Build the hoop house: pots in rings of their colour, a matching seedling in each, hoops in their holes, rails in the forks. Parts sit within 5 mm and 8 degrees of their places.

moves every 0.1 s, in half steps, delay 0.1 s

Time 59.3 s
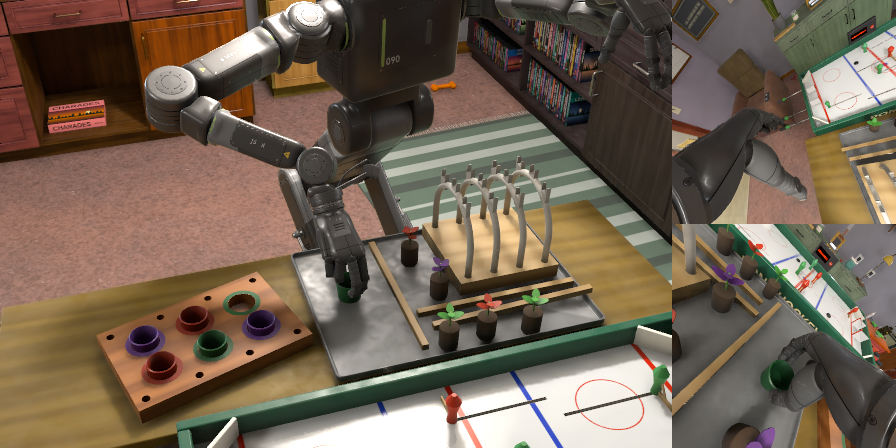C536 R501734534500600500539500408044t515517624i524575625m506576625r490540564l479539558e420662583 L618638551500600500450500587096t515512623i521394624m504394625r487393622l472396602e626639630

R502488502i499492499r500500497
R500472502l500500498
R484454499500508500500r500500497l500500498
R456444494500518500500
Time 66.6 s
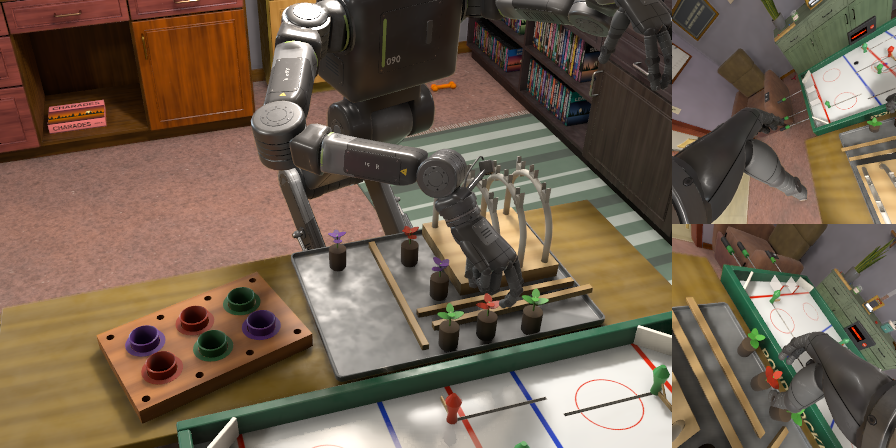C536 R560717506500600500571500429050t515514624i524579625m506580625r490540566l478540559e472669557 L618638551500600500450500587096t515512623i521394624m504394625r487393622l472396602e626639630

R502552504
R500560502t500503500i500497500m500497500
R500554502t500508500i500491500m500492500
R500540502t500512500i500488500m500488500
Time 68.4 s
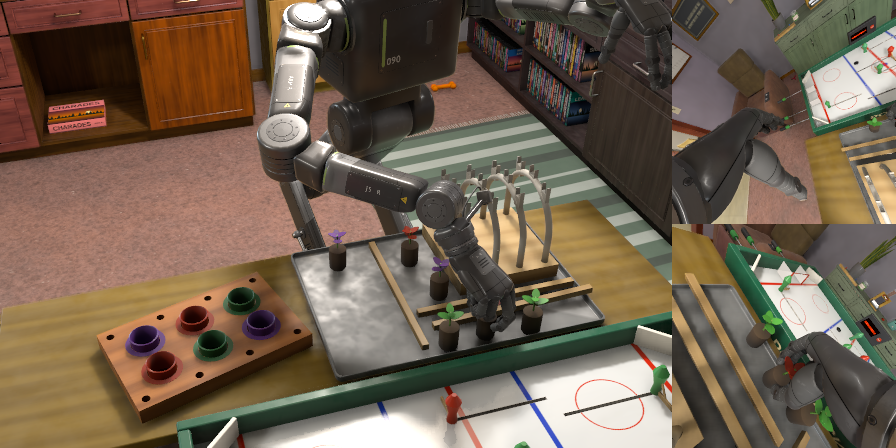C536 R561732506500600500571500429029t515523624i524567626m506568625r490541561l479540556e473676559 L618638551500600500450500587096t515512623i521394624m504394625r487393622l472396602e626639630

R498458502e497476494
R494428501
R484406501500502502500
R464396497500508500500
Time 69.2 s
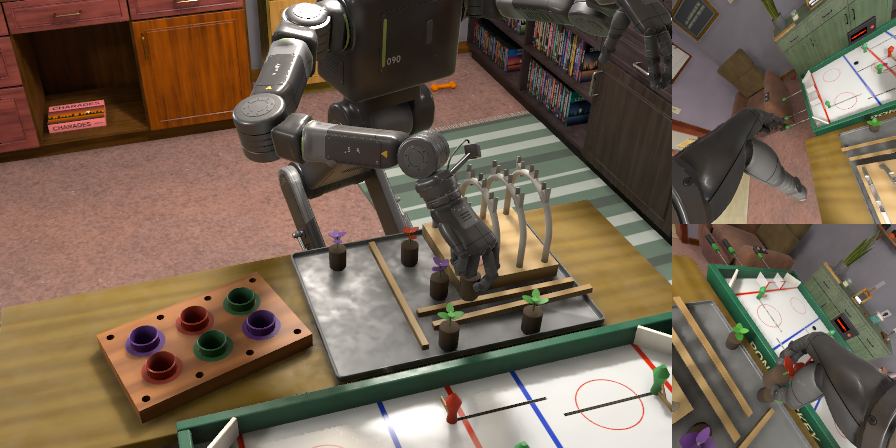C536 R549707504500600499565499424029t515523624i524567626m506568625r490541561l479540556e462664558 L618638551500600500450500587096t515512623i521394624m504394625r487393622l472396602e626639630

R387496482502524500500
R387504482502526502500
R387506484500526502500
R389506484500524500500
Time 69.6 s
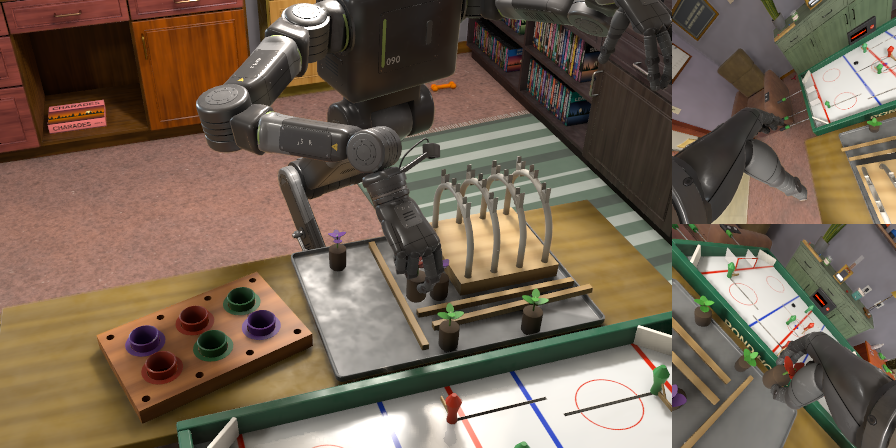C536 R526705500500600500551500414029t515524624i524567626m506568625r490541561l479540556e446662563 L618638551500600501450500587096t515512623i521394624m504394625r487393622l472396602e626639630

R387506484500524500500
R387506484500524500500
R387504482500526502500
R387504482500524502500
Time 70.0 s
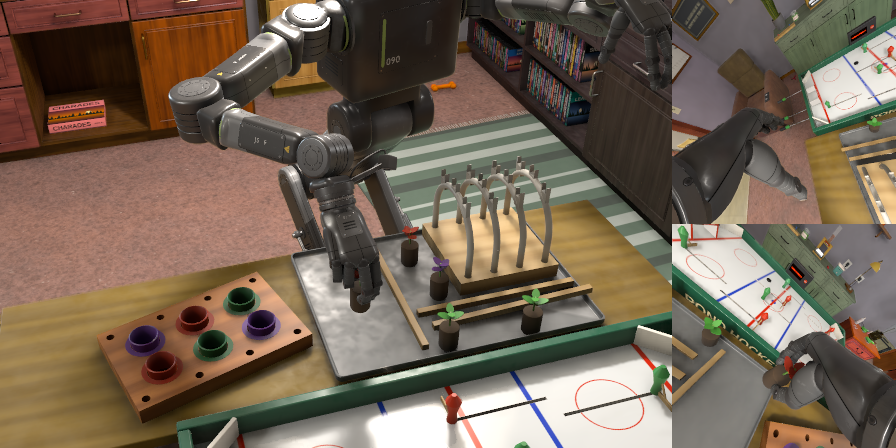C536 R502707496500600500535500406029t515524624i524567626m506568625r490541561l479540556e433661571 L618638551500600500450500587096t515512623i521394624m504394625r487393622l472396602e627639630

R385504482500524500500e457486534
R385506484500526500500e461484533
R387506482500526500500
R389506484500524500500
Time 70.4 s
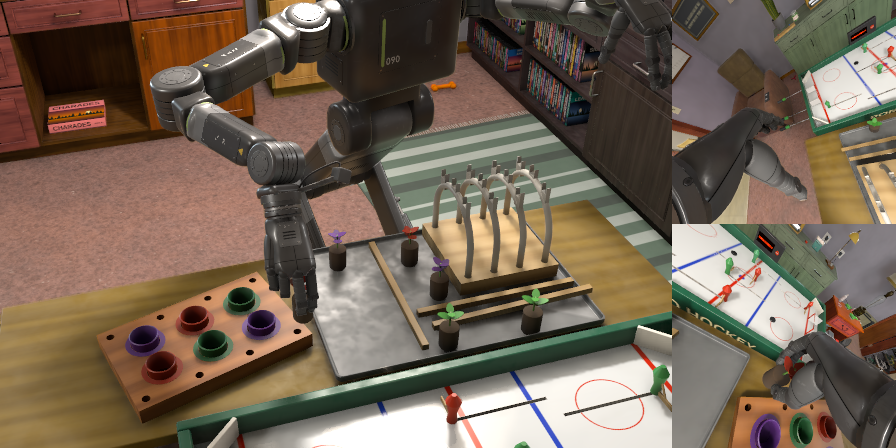C536 R479708492500600500517500402029t515524624i524567626m506568625r490541561l479540556e424659578 L618638551500600500450500587096t515512623i521394624m504394625r487393622l472396602e627639630

R389504482498524502500
R385504484498526502500
R387504484500526500500
R387506482500524500500
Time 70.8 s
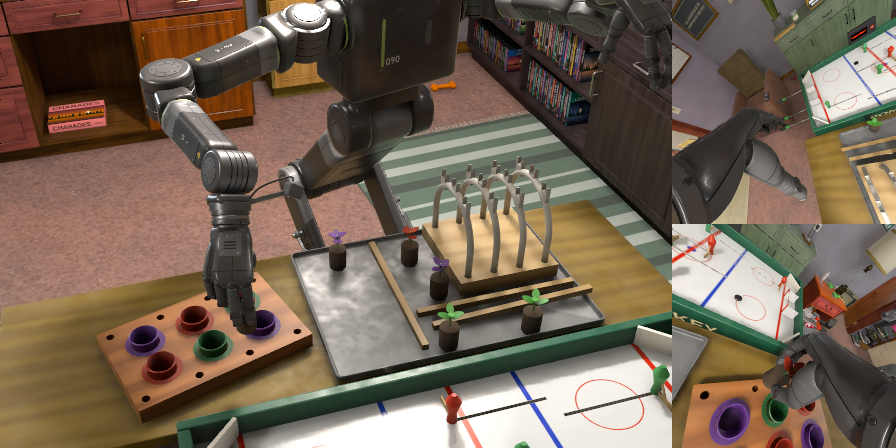C536 R455710488500600500500500400029t515524624i524567626m506568625r490541561l479540556e419657583 L618638551500600500450500587096t515512623i521394624m504394625r487393622l472396602e627639630

R389510482500524502500
R393516482500524502500
R405524485500522500500t501505499l500501499
R430528492498516500500
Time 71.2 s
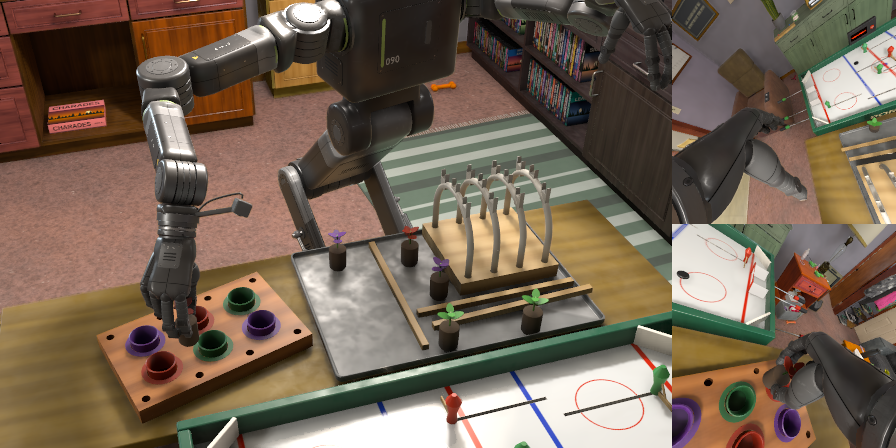C536 R432713484500600500482500402029t515524624i524567626m506568625r490541561l479540556e418657585 L618638551500600500450500587096t515512623i521394624m504394625r487393622l472396602e627639630

R460528496
R484516501498504502500
R496504502
hold
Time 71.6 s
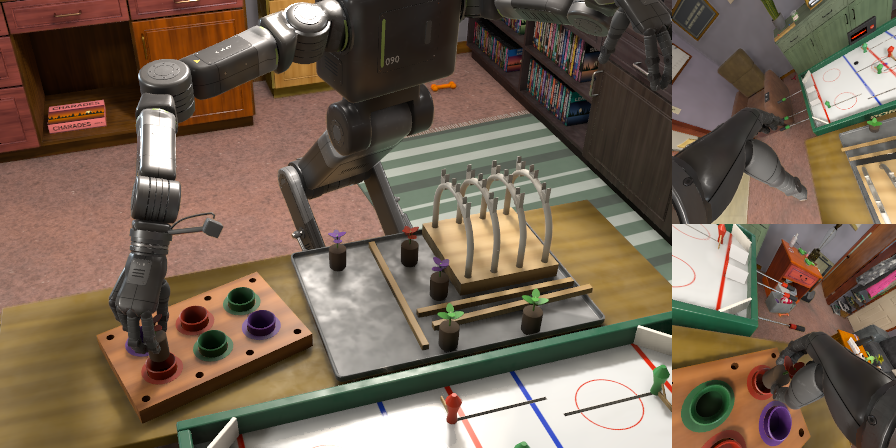C536 R422719482500600500475500403029t515524624i524567626m506568625r490541561l479541555e418659584 L618638551500600500450500587096t515512623i521394624m504394625r487393622l472396602e627639630

hold
hold
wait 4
R504506502
R506516503
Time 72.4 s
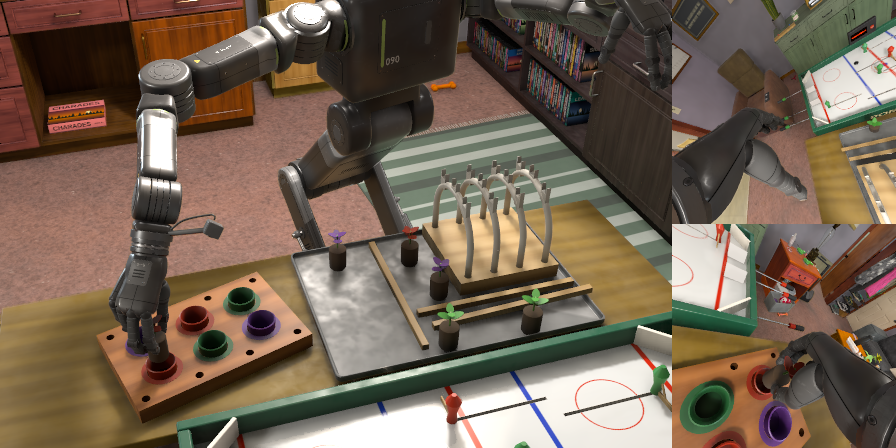C536 R422719482500600499475499403029t515524624i524567626m506568625r490541561l479541555e418659584 L618638551500600500450500587096t515512623i521394624m504394625r487393622l472396602e627639630

R504528504
R502530504
R502534504
R502532502
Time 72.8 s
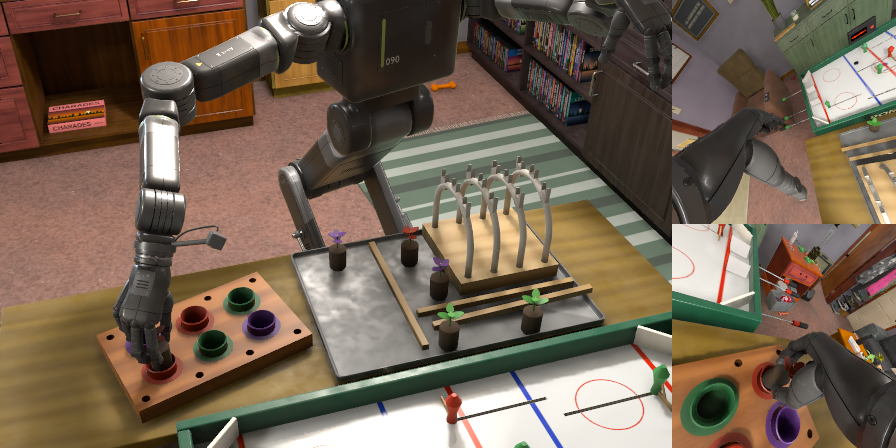C536 R423725482500600500475499403029t515524624i524567626m506568625r490541561l479541555e419660583 L618638551500600500450500587096t515512623i521394624m504394625r487393622l472396602e627639630

R500520502
hold
hold
hold
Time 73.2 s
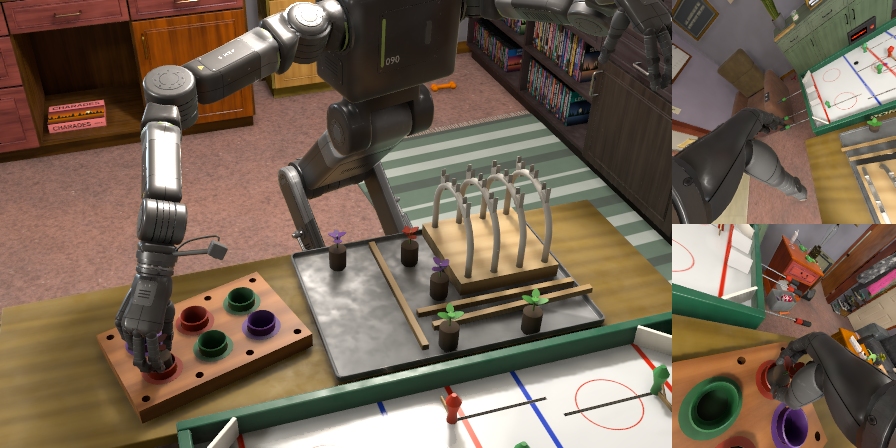C536 R423729482500600499475499403029t515524624i524567626m506568625r490541561l479541555e420662582 L618638551500600500450500587096t515512623i521394624m504394625r487393622l472396602e627639630

R502498504t500502500i500499500m500499500
Rt500501500i500499500m500499500
R502500502t500499500i500501500m500501500
Rt500498500i500502500m500502500
Rt500498500i500503500m500503500
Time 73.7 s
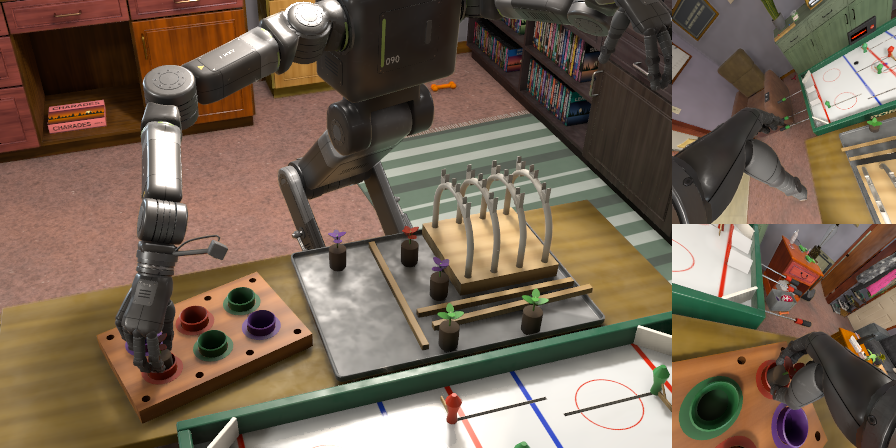C536 R423729482500600499475499403030t515522624i524567626m506568625r490541561l479541555e420662583 L618638551500600500450500587096t515512623i521394624m504394625r487393622l472396602e627639630

Rt500497500i500504500m500504500
Rt500495500i500510500m500508500r500500502l500500502
R500496504i500510500m500508500
R500480504m500507500
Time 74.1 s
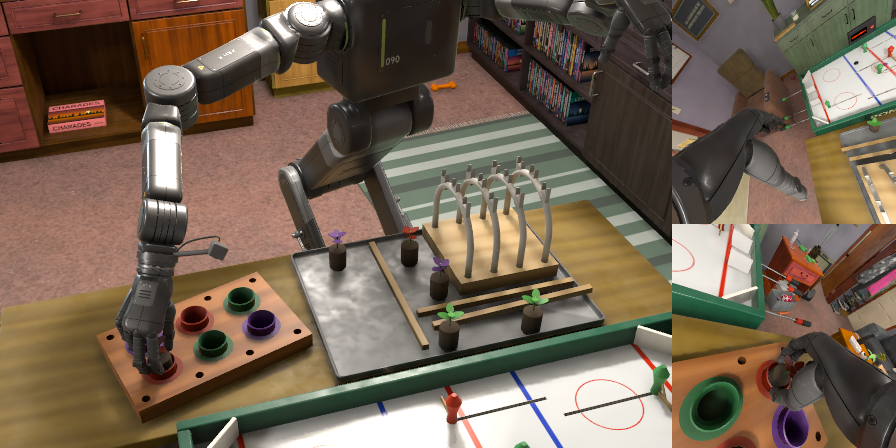C536 R423729482500600499475499403040t515519624i524574626m506574625r490541562l479541556e420662582 L618638551500600501450500587096t515512623i521394624m504394625r487393622l472396602e627639630

R502458502t501500500i500500499r500500502l500500502
R506428503500498500500t500501500i500498500m500499500
R514410505500496500500i500497500m500497500r500500502
R541408510500492498500l500499501
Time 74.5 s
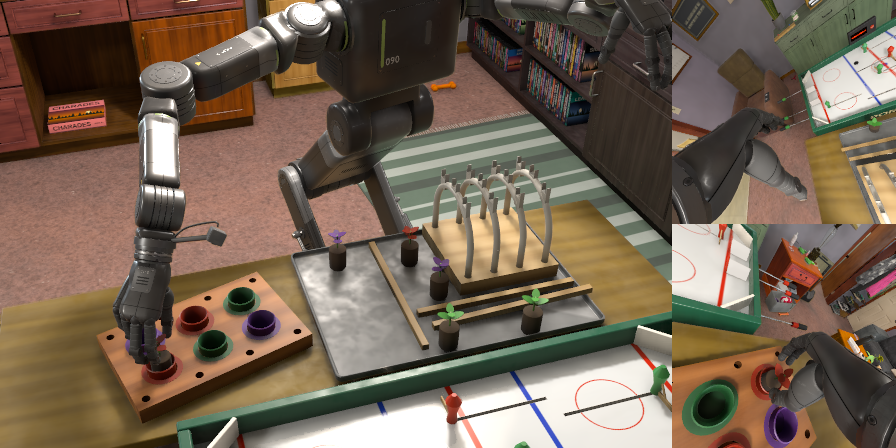C536 R423720482500600500475499403045t515518624i524577625m506578625r490541564l478540558e419660584 L618638551500600501450500587096t515512623i521394624m504394625r487393622l472396602e627639630

R571420516500486500500t500497500i500503500m500502500r500499501
R595442519500480500500r500499501
R605458520500478500500l501499501e503490494
R609472520502476500500t500498500
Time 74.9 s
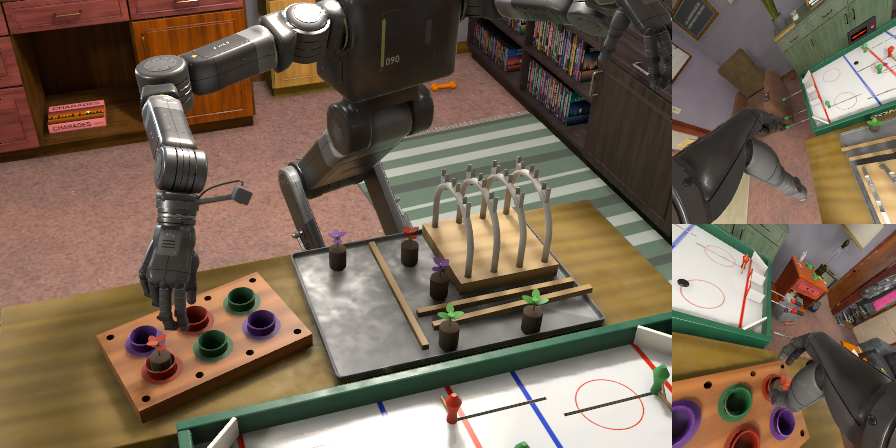C536 R438706485500600499486499401048t515516624i524579625m506579625r490540566l478539559e417657585 L618638551500600500450500587096t515512623i521394624m504394625r487393622l472396602e627639630

R611478520500476500500
R612486522500476500500
R612486522500476498500
R612488522502476498500
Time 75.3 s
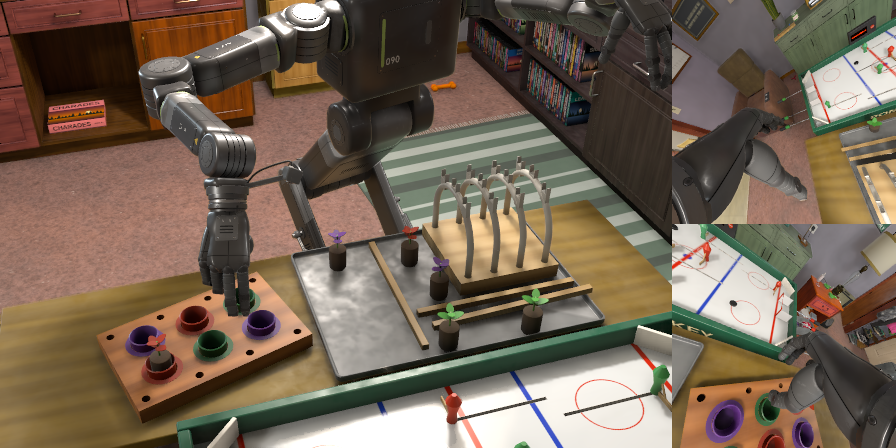C536 R461702489500600499503499400050t515514624i524579625m506579625r490540566l479539560e420656582 L618638551500600501450500587096t515512623i521394624m504394625r487393622l472396602e627639630

R610490522500476500500
R614492522500476500500
R612492522500476500500
R610494522500476500500e541502466
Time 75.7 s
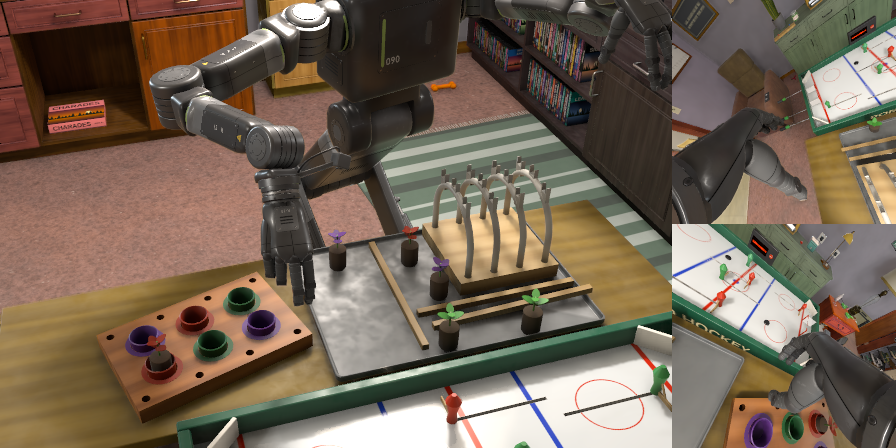C536 R484701493500600500520500402050t515514624i524579625m506579625r490540566l479539560e426658577 L618638551500600501450500587096t515512623i521394624m504394625r487393622l472396602e627639630

R611496520500476500500
R613498520500476498500
R612500522500476498500
R612504522500476500500
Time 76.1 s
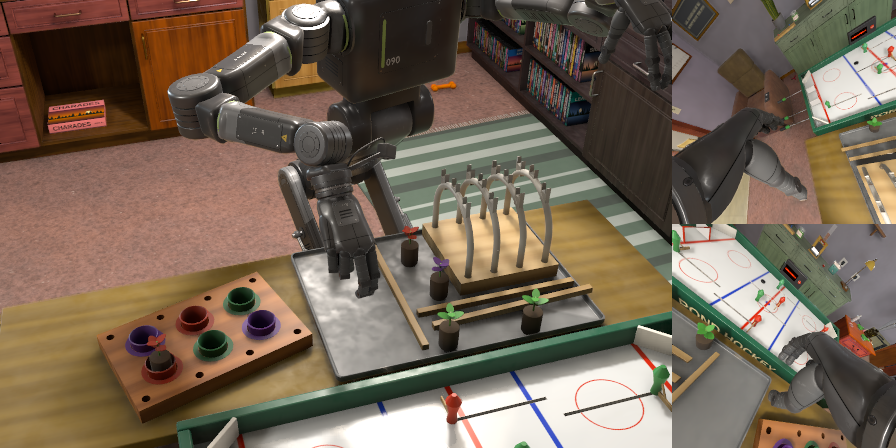C536 R507701496500600500536500407050t515514624i524579625m506579625r490540566l479539560e435659569 L618638551500600500450500587096t515512623i521394624m504394625r487393622l472396602e626639630

R610504522500476500500
R610506522500476500500
R610508522500478500500e571506472
R610510522498478500500e575506475
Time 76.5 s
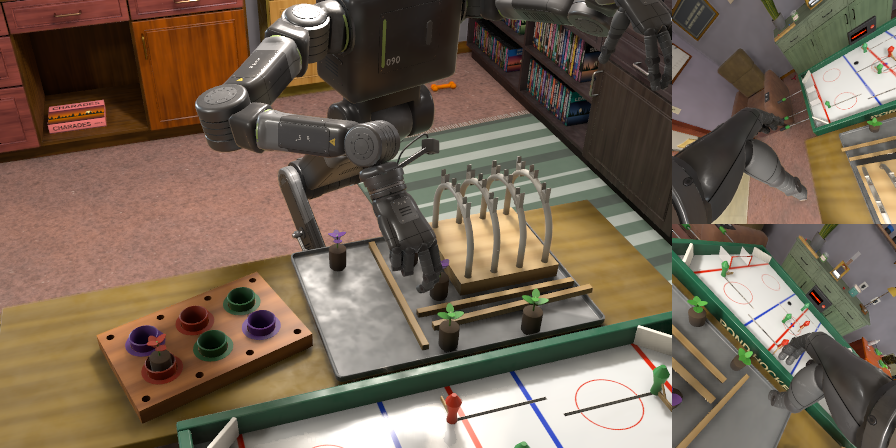C536 R530702500500600500552501414050t515514624i524579625m506579625r490540566l479539560e448662563 L618638551500600500450500587096t515512623i521394624m504394625r487393622l472396602e626639630

R610510522498476498500e574506479
R608514522500476500500
R609514520500476500500
R611518520500476500500
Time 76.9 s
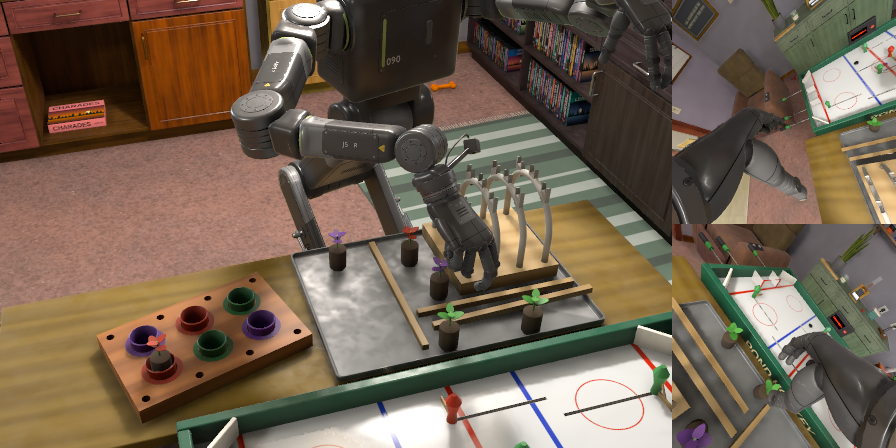C536 R552705504499600500565501424050t515514624i524579625m506579625r490540566l479539560e464663558 L618638551500600500450500587096t515512623i521394624m504394625r487393622l472396602e626639630

R608522522498478498500
R602528521498480498500
R589532518498482500500
R563534514500486500500
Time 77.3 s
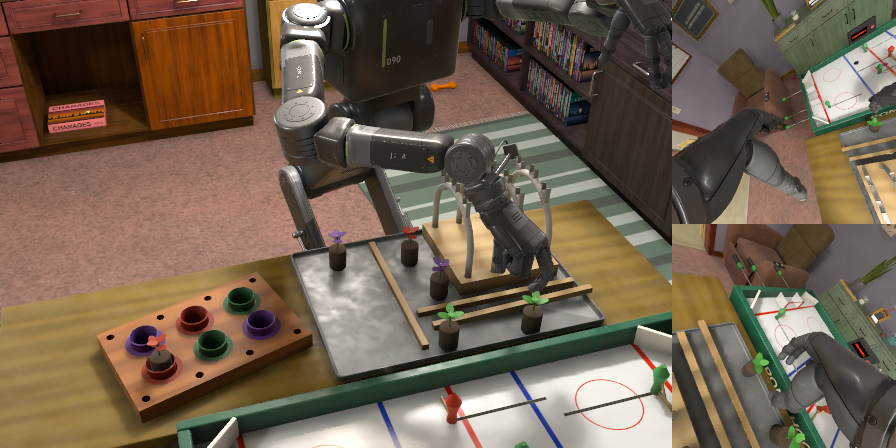C536 R574711508500600500576500435050t515514624i524579625m506579625r490540566l479539560e482666557 L618638551500600500450500587096t515512623i521394624m504394625r487393622l472396602e626639630

R535532509500492500500
R514518505
hold
R498498502
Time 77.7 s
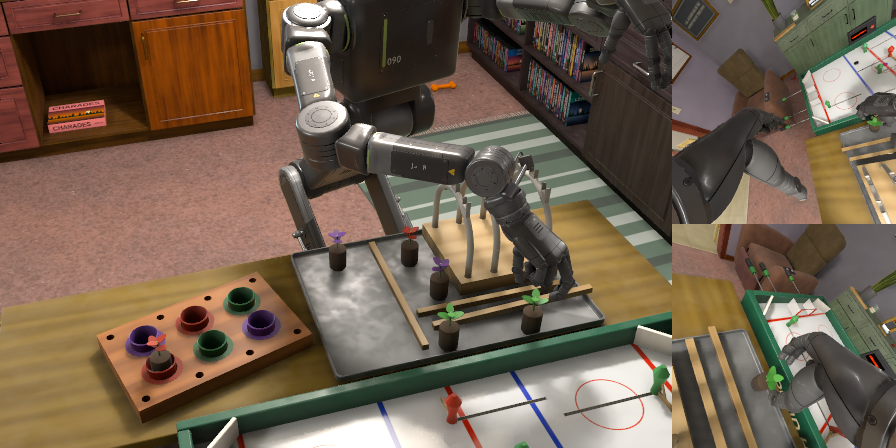C536 R581717509500600500580501439050t515514624i524579625m506579625r490540566l479539560e491669558 L618638551500600500450500587096t515512623i521394624m504394625r487393622l472396602e626639630

hold
R500498502
hold
R500500502
R500514502e504500500
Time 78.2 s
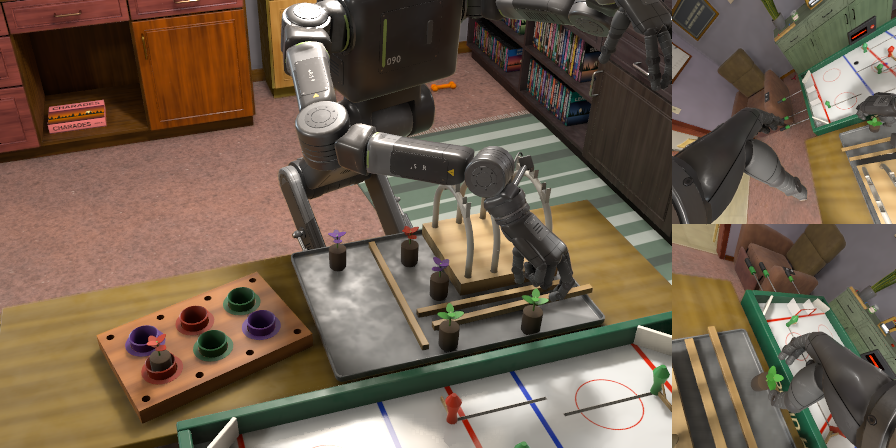C536 R581717509500600500580500439050t515514624i524579625m506579625r490540566l479539560e491669558 L618638551500600500450500587096t515512623i521394624m504394625r487393622l472396602e626639630

R500532504
R500550504
R500562502t500503500i500497500m500497500
R500556502t500509500i500491500m500492500
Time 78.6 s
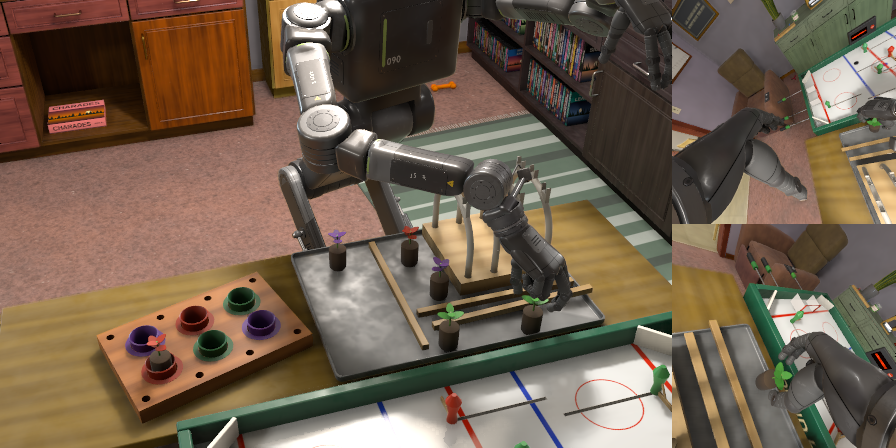C536 R581725509500600500580501439050t515514624i524579625m506579625r490540566l479539560e491671558 L618638551500600500450500587096t515512623i521394624m504394625r487393622l472396602e626639630

R500540502t500512500i500488500m500488500
R498518502t500511500i500488500m500489500
R498504502t500502500i499498500m500499500l500500499
Rt500502499i499500499m500500499r500500498l500500498
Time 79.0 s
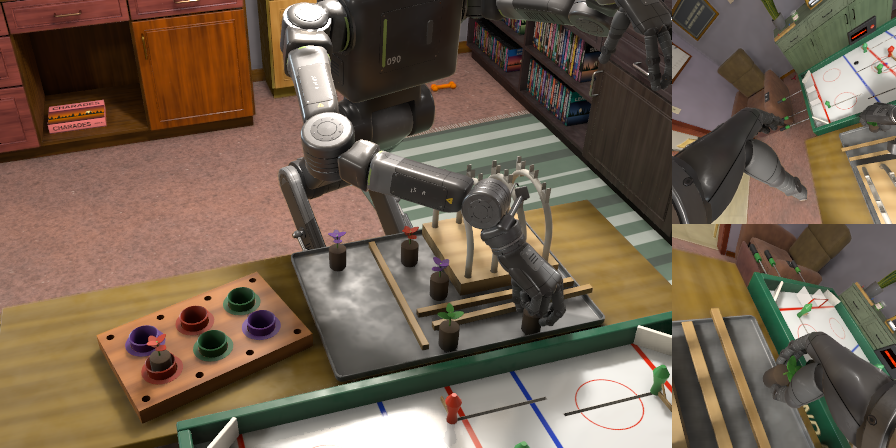C536 R581732509500600500580500439030t515524624i524569626m506569625r490540566l479539560e493676560 L618638551500600500450500587096t515512623i521394624m504394625r487393622l472396602e626639630

Rt501506499i499498499m500497499r500500497l500500497
R500498502
Rr500500497l500501498
Rt500504499r500501498
Rl500501498
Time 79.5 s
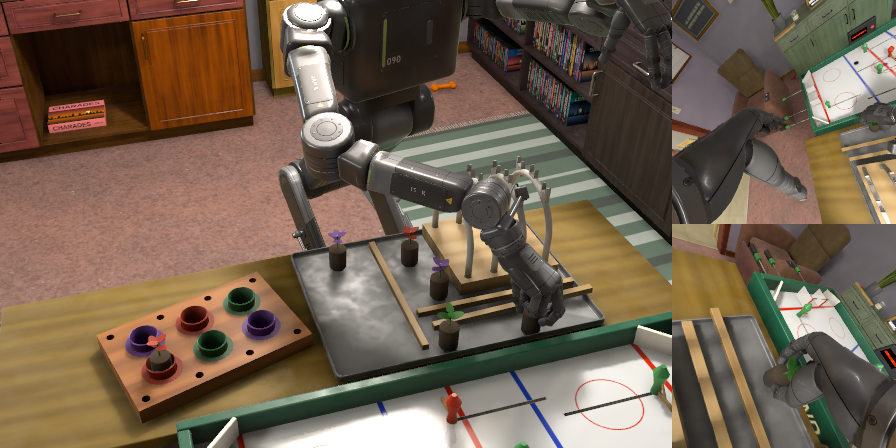C536 R581732509500600500580500439029t515525624i523568625m506569625r490540562l479539556e492676560 L618638551500600500450500587096t515512623i521394624m504394625r487393622l472396602e626639630

hold
hold
hold
hold
R498498502
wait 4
R500494502
R500480502
R496460502
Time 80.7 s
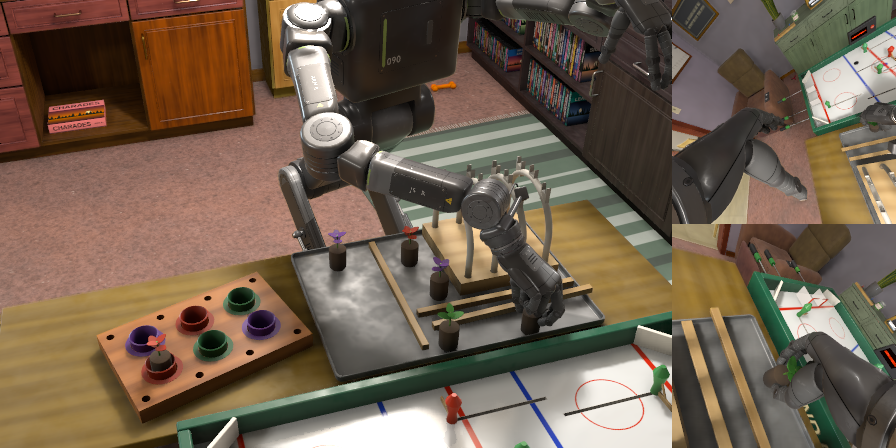C536 R581732509500600500580500439029t515524624i523568625m506569625r490541561l479540555e492676560 L618638551500600500450500587096t515512623i521394624m504394625r487393622l472396602e626639630

R486432501498502500500
R472414501500506500500
R448412497500512500500e447458487
R424422495500516500500e429460489
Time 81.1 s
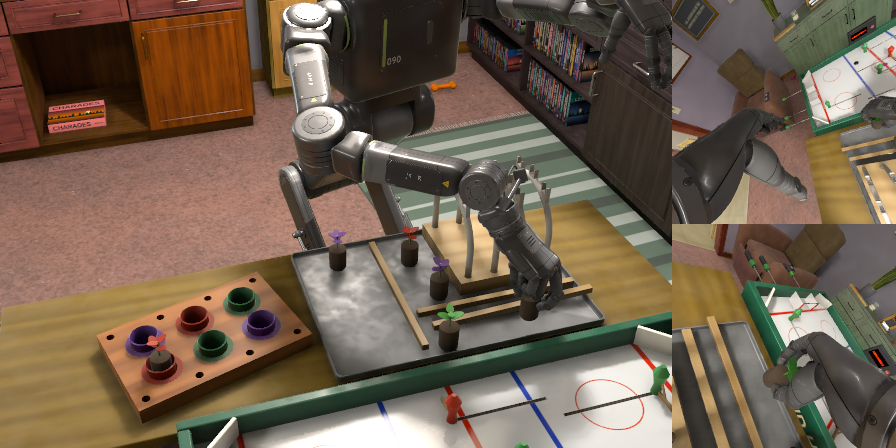C536 R578721509500600500578500438029t515524624i523568625m506569625r490541561l479540555e488671558 L618638551500600500450500587096t515512623i521394624m504394625r487393622l472396602e626639630

R404440493500520500500t499505499i500498500r499500499e414472496
R396454491500522500500e413480502
R390470490502524500500
R390478490502524500500
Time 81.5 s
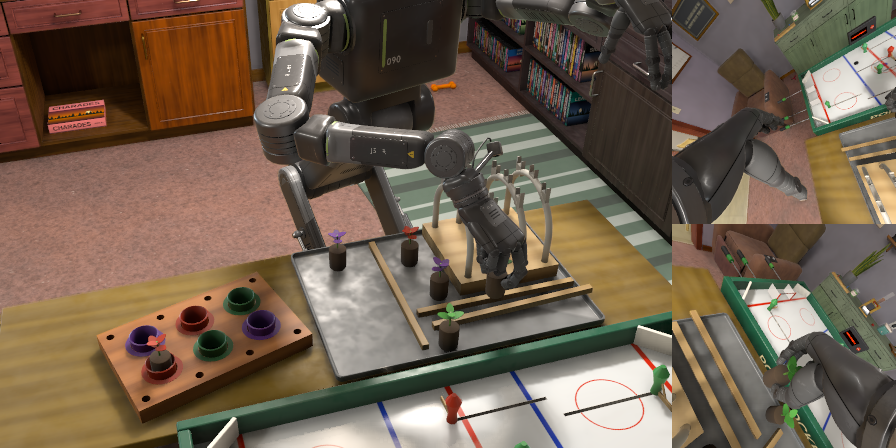C536 R560708507500600499569500428029t514525624i524568625m506569625r490541561l478540555e471665557 L618638551500600500450500587096t515512623i521394624m504394625r487393622l472396602e626639630

R388484492502524500500
R390486492500524500500
R390488492500524502500
R388490490500524502500e427488530
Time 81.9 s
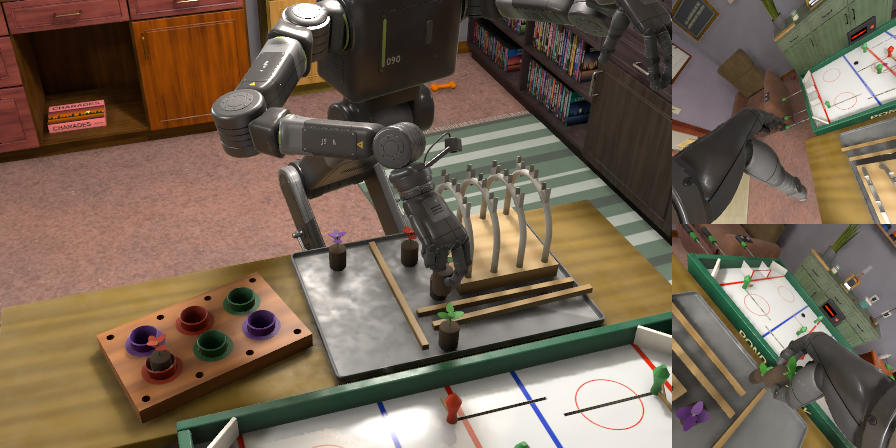C536 R537705505501600500556500417028t514525624i524568626m506569625r490541561l478540555e453663561 L618638551500600501450500587096t515512623i521394624m504394625r487393622l472396602e626639630

R388492490500524500500e427484533
R388496490500524500500
R388498492500524500500
R386500492500524500500
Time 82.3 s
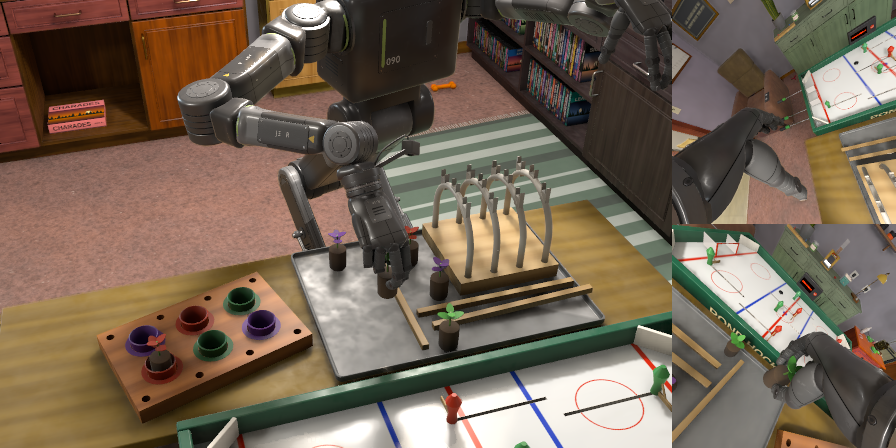C536 R514704502500600500541500409028t514525624i524568626m506569625r490541561l478540555e438661568 L618638551500600501450500587096t515512623i521394624m504394625r487393622l472396602e626639630

R388502492500524500500
R390504490500524502500
R388508490502524502500
R390510490500524502500
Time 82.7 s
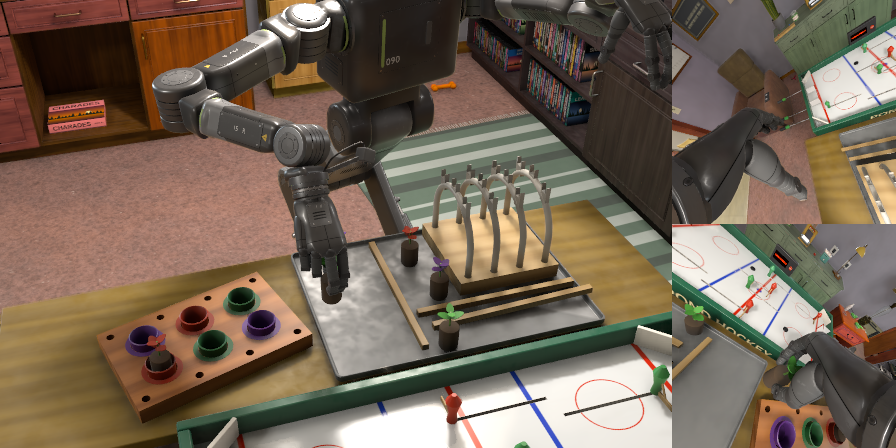C536 R491705500500600500524500403028t514525624i524568626m506569625r490541561l478540555e426659577 L618638551500600500450500587096t515512623i521394624m504394625r487393622l472396602e626639630

R390514490500524500500
R388516492500524500500t501504500
R390518492500524500500
R392522492500524502500
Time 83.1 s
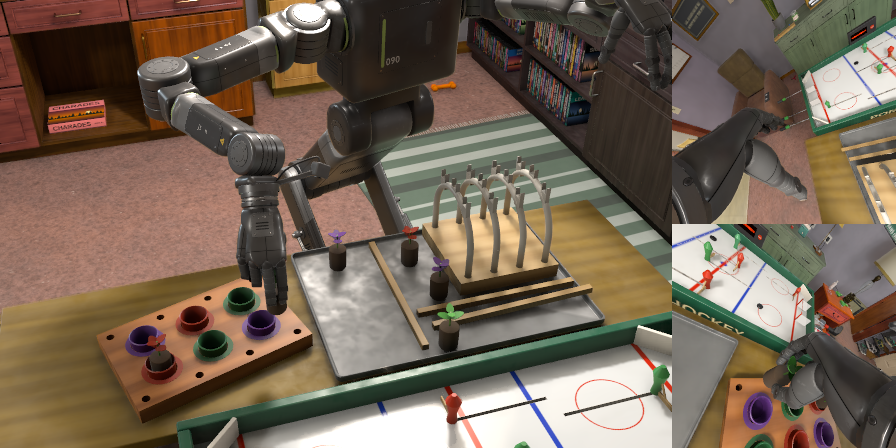C536 R468708497500600500507500400029t514524624i524568626m506569625r490541561l478540555e418657585 L618638551500600500450500587096t515512623i521394624m504394625r487393622l472396602e627639630

R398530491500522502500
R408534492500520500500
R436536496498514500500
R464530499498508500500
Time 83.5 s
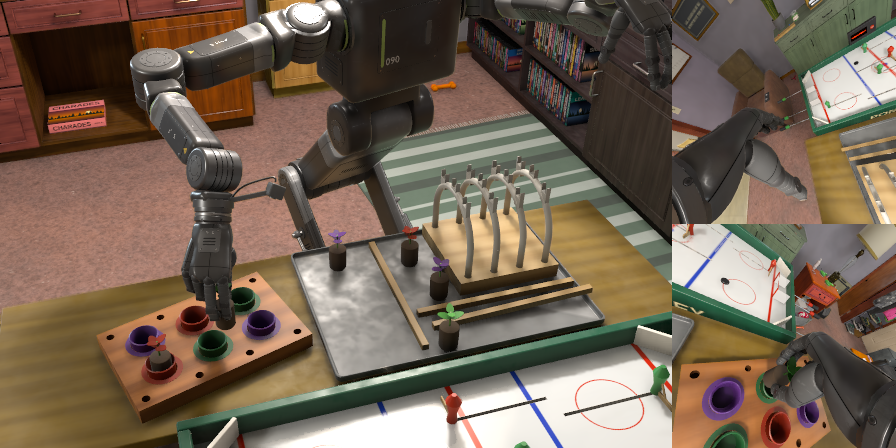C536 R447714495500600501492501400029t515524625i524568626m506569625r490541561l478540555e414655590 L618638551500600500450500587096t515512623i521394624m504394625r487393622l472396602e627639630

R486518501
R496506502500502502500
hold
R504494504500500500500
